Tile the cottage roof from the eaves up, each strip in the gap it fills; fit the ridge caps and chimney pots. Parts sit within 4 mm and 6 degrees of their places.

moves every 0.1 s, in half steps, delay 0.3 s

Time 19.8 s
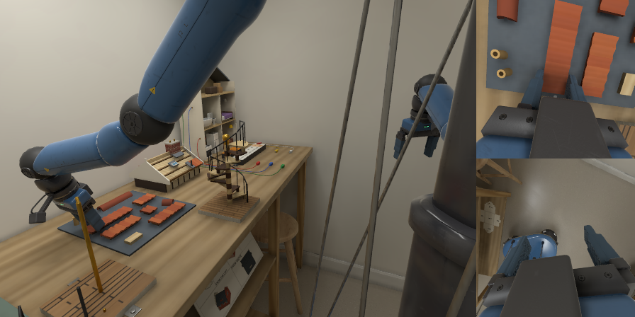C519 R649576461504599516600495505094e629541377 L399601412517593534589500455041e462521372

hold
L500476500
L503452503
L514440522502500506500
L531438545506500510500
L544444563508500512500
L550454576509500513500
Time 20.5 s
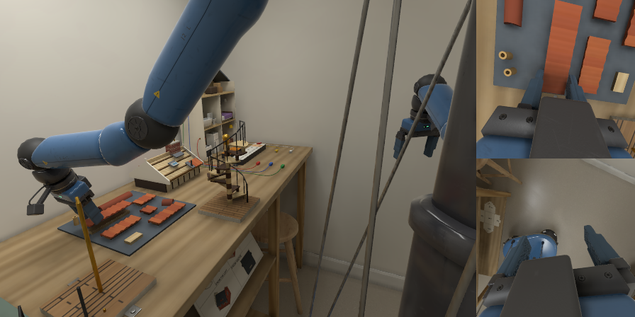C519 R649576461504599516600495505094e629541377 L399594413516593534589501455041e464523371

L552464582512502516500
L552470582512502516500
L552476582513500518500
L555482585513500518500
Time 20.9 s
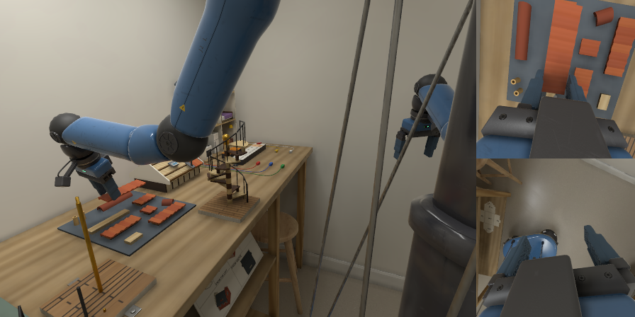C519 R649576461504599516600495505094e629541377 L409582427506592539589513455041e477530373

L556488583513500518500
L556494583513500518500
L555502585513500518500
L554508583512500516500
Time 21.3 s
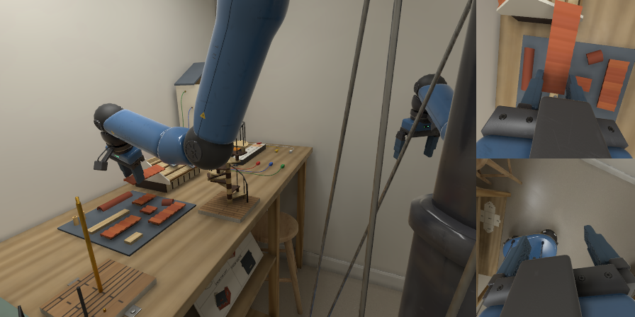C519 R649576461504599516600495505094e629541377 L421578446493588547585529457041e489535374

L552512582510502515500
L550518576509502513500
L538522559506500510500
L523524541505500506500
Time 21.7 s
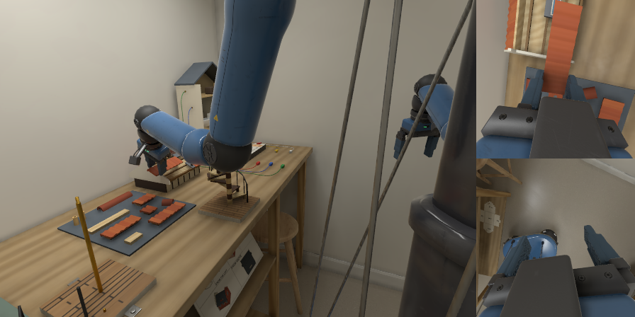C519 R649576461504599516600495505094e629541377 L433579465482582554580544460041e498537376

L510514521
L502504506501500502500
hold
L500500497
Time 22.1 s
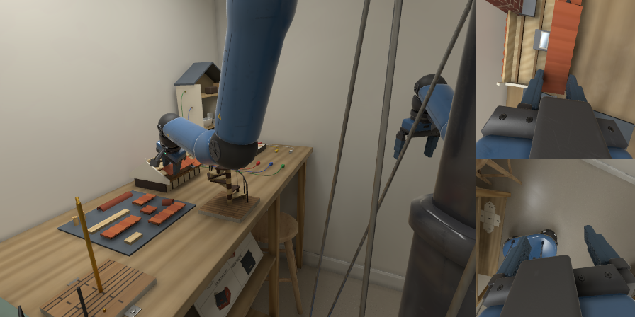C519 R649576461504599516600495505094e629541377 L440584477477578558577551462041e501537379

hold
hold
L493512501
L487522503499500498500
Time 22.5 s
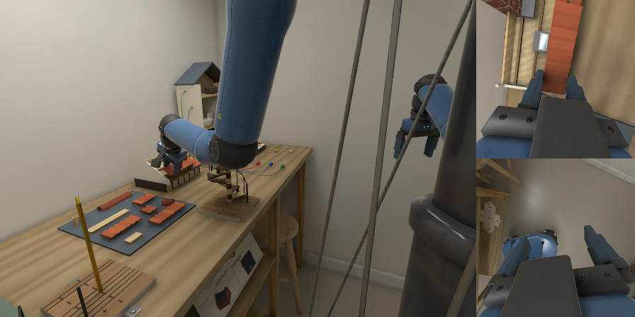C519 R649576461504599516600495505094e629541377 L440584477476578558577552462041e501537379

L488522505
L493516504
L495508497
L495502494
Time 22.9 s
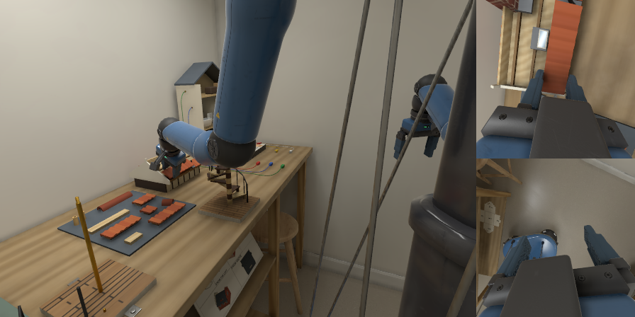C519 R649576461504599516600495505094e629541377 L438587478476578557577551462041e500537380

L496502495493498492500
L496506498485496489500
L496506498488496492500
hold
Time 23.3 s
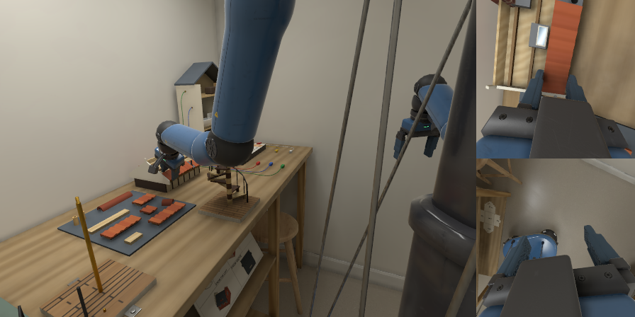C519 R649576461504599516600495505094e629541377 L437589478477579557577550461041e499537381

hold
L497500497500500500500
hold
hold
